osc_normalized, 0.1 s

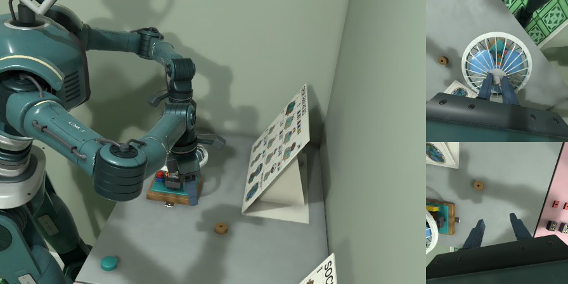R 414 -185 167, 18 2 -98, 12 -99 0, 55. L 401 79 178, 0 0 -100, -27 96 0, 21. Base. Camera 274 -1269 882, 15 87 -46, 99 -13 8

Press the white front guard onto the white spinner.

[-0.054, -0.021, -0.031, -0.001, -0.001, -0.198, 0.00, 0.000, 0.000, 0.025, 0.000, 0.000, 0.000, 0.62, 0.000, 0.000, 0.000]
